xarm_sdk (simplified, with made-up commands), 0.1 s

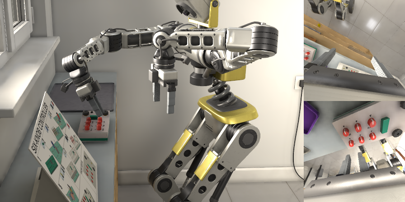R 462 29 110, -40 18 -90, -40 -92 0, 23. L 321 312 222, 0 0 -100, 0 100 0, 110. Base. Camera 830 1588 710, -33 -89 -33, -94 34 1
right.set_servo_cartesian([461.9, 28.7, 110.3, -179.8, 26.2, -23.7])
right.set_gripper_position(177)
left.set_servo_cartesian([321.3, 311.9, 222.5, -179.9, 0.1, -179.9])
left.set_gripper_position(850)
base.move(0.0, 0.0, 0.0)

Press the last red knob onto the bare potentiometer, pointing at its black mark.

right.set_servo_cartesian([442.4, 13.9, 151.9, -179.8, 17.3, -23.7])
right.set_gripper_position(486)
left.set_servo_cartesian([321.2, 311.6, 222.5, -180.0, 0.1, -179.9])
